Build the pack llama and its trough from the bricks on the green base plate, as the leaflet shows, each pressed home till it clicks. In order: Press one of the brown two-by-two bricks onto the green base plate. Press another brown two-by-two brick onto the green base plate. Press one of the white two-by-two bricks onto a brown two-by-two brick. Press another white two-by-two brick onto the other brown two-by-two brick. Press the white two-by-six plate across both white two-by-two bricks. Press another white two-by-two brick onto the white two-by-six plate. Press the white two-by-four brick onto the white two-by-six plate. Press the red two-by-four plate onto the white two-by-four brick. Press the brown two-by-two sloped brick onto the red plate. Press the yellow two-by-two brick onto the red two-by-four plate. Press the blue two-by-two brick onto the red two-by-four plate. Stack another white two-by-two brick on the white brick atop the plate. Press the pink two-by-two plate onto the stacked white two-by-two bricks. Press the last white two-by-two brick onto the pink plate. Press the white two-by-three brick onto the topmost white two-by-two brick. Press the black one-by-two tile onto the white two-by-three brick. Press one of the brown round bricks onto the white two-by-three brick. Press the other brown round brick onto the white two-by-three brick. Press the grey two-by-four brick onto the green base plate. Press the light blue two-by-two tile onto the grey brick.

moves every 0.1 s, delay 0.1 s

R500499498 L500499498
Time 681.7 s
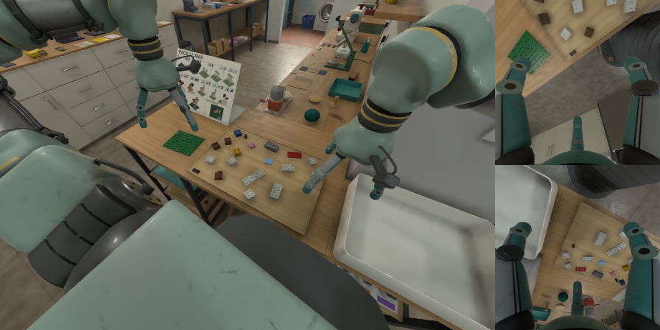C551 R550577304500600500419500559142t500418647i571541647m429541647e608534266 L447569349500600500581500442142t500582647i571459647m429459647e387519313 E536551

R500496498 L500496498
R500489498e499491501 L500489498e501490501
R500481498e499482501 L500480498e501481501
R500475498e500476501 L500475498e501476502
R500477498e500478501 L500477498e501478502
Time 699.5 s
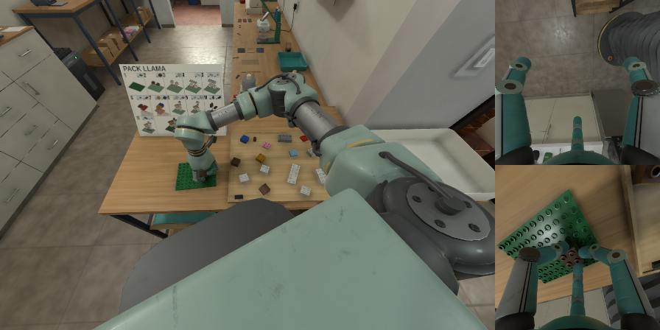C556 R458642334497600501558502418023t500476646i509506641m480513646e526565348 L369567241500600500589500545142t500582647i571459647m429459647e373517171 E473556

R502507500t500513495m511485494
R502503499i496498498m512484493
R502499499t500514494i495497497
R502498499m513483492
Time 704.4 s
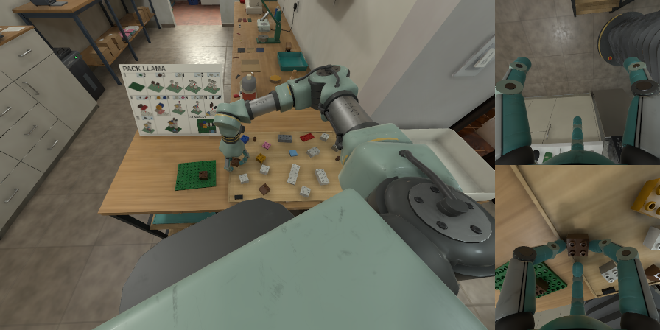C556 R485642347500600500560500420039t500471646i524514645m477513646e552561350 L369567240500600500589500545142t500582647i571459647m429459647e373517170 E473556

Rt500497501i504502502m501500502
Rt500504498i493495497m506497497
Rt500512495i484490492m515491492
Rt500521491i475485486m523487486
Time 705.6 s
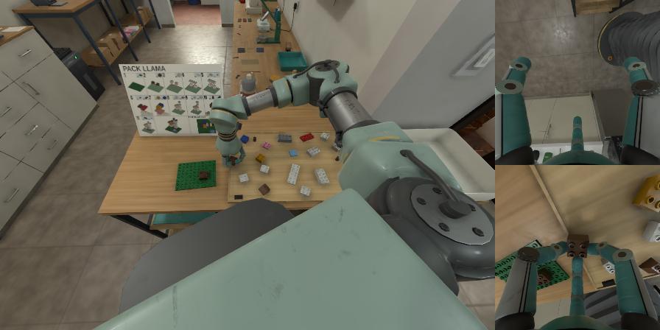C556 R479635344500600500565500424023t500476646i518514646m491505642e544557351 L369567240500600500589500545142t500582647i571459647m429459647e373517170 E473556

R417485466500469500500
R415491465500470500500t500509496i493487494
R417500465500473500500m501500499
R432510471500479501500
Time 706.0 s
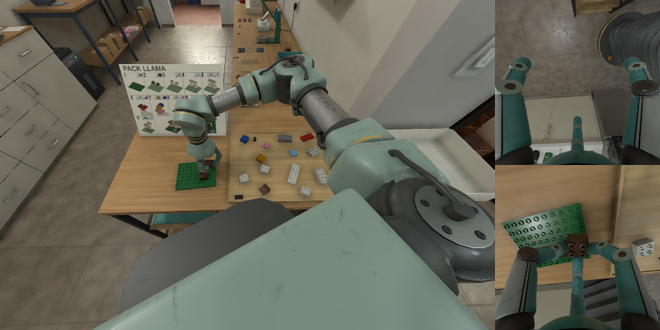C556 R455631335501600500585499447023t500475646i519513646m491506642e518555347 L369567240500600500589500545142t500582647i571459647m429459647e373517170 E473556

R455521479t500511496i491486494m502500499
R477523489t500514495i487484492m505497497
R492517495t500516493i484483489m508496495
Rt500513495i489485493m504498499
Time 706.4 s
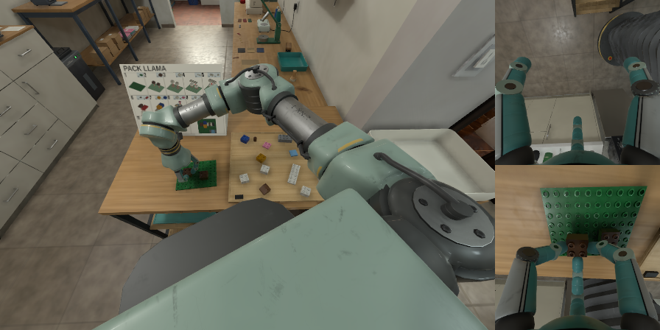C556 R441636329501600499591499459023t500475646i520512646m491505641e508558342 L369567241500600500589500545142t500582647i571459647m429459647e374517171 E473556

Rt500512495m502499499
Ri490485493m501500500
hold
R501499499
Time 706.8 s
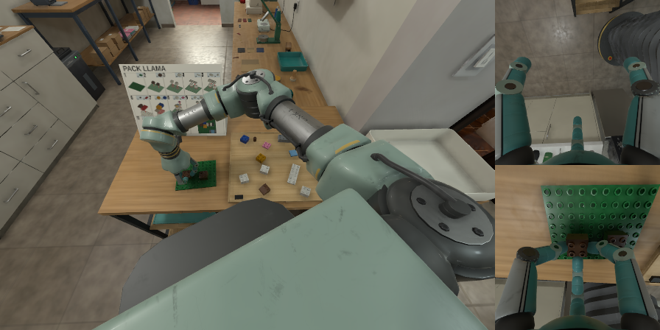C556 R440639329500600500592500460023t500475646i520512646m492505641e506560341 L369567240500600500589500545142t500582647i571459647m429459647e373517171 E473556

hold
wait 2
Ri490485493m501500500
hold
hold
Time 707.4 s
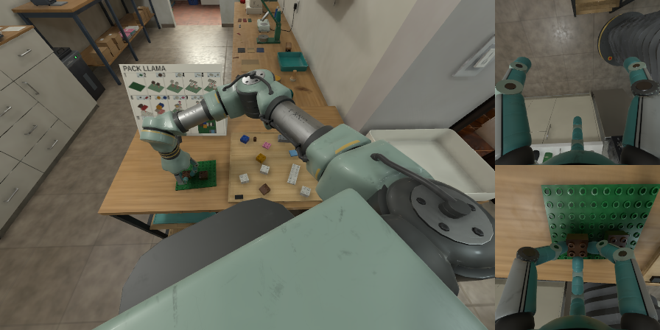C556 R440639329500600500592500460023t500475646i520512646m491506642e506560341 L369567241500600500589500545142t500582647i571459647m429459647e373517171 E473556

R501500500498499501500
R501501501496499502500
R502503501495499502500i491485494m500499500
R502504501496500502500
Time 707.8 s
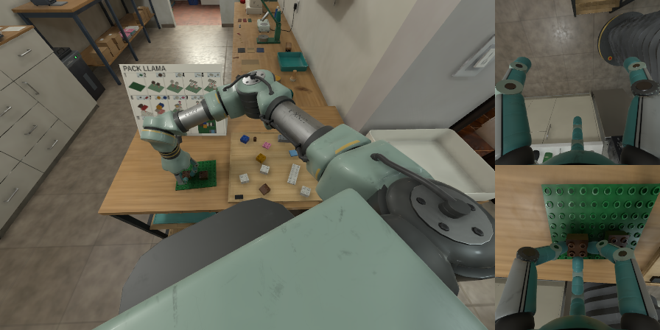C556 R440639329499600498592500460023t500475646i520512646m491506642e507560342 L369567241500600500589500545142t500582647i571459647m429459647e373517171 E473556

R502504500497500502500
R501504500i490486493
R501503499
R501502499t500511496
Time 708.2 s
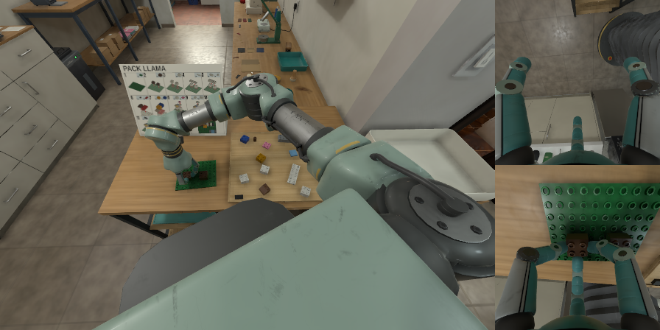C556 R440640329497600494592500461023t500475646i521512646m491505642e508562342 L369567240500600500589500545142t500582647i571459647m429459647e373517171 E473556

R501501499
R502501499m499500500
Rt500512495i489486493m501500499
Rt500514494i488485492m503499498
Rt500515493i485484490m506497496
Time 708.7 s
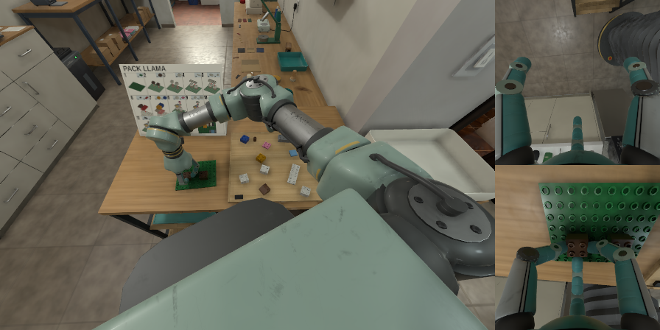C556 R439641329497600494592501461022t500476646i520512646m492505641e509563342 L369567241500600500589500545142t500582647i571459647m429459647e373517171 E473556

Rt500516493i484483490m507496496
Rt500517493i484482489
Ri483482488
Ri483482489
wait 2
R501504500
R501507500
R502510499
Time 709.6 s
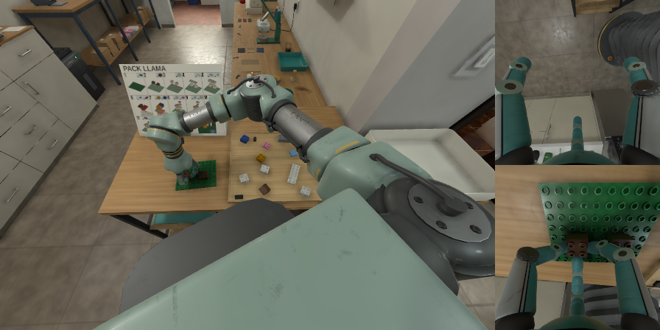C556 R439641329497600494592501461022t500476646i520512645m492505641e509563342 L369567241500600500589500545142t500582647i571459647m429459647e373517171 E473556

R502513499t501516493i485482490m505497497
hold
Ri481488490m508495495
R502508499t500516493i479487489m509494494
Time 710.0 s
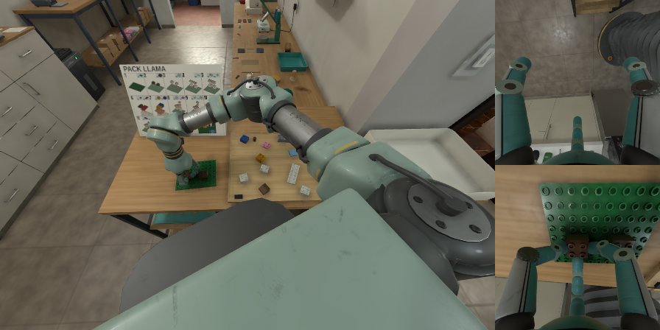C556 R439642330496600495592501461022t500476645i520513645m492505641e508564343 L369567241500600500589500545142t500582647i571459647m429459647e373517172 E473556

R502504499t500516493i479486489m510494494
R503502499t500516493
hold
R503502499
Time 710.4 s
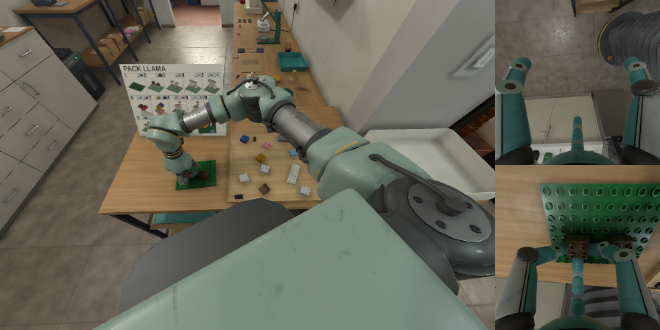C556 R439642330497600495592501461021t500477645i518514644m492505641e508563342 L369567241500600500589500545142t500582647i571459647m429459647e373517171 E473556

hold
hold
hold
hold
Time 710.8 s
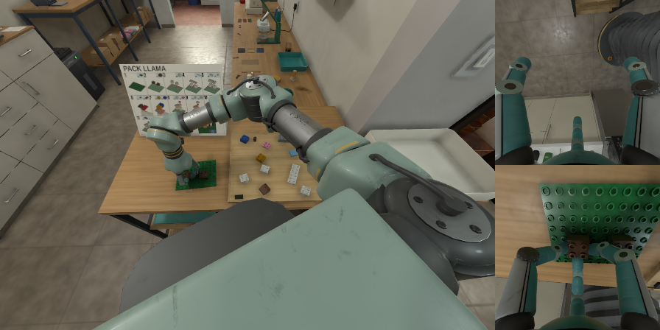C556 R439642329497600495592501461021t500477645i518514645m492505641e508563342 L369567241500600500589500545142t500582647i571459647m429459647e373517171 E473556

hold
R502501499t500508497i489492495m506496497
R502500499t500499500i499500500m501500500
Rt500498500i501501500m499501500
R502497499t500498500i502501500m498501500
R502489500502500499500t500497500i503501500m497502500
R502479501504500498500t500497500i503501500m496502500
